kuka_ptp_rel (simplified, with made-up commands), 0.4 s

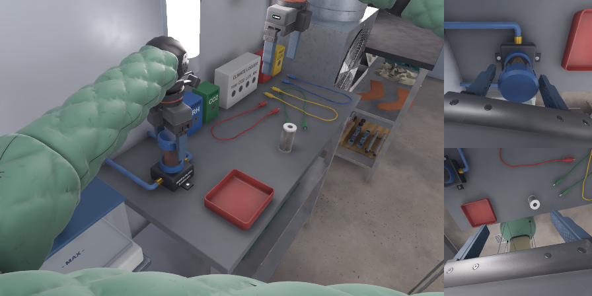R joints 88 46 -74 123 -83 103 -103, 625 -145 279, 0 0 -100, 0 -100 0, 110. L joints 86 37 -91 105 86 -87 -35, 756 90 106, 0 0 -100, -97 22 0, 76. Torso joints 648. Base. Camera 355 485 562, 42 -65 -64, -81 -58 6

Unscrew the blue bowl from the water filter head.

R: PTP_REL {A1 0.13, A2 -0.02, A3 0.08, A4 -0.06, A5 0.16, A6 0.10, A7 0.00}
L: PTP_REL {A1 1.10, A2 -0.13, A3 -1.33, A4 0.01, A5 0.57, A6 0.76, A7 -46.64}
SET_torso({t1 -2.0})
